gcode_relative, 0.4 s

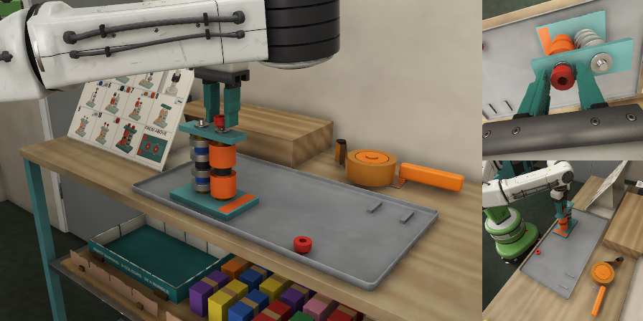R 761 81 188, 0 0 -100, -14 99 0, 38. Camera 248 -585 432, 60 71 -37, 76 -64 0

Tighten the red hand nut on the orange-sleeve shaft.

G91 G1 X0.0 Y0.2 Z0.3 A0.1 B0.0 C32.8 S19.1
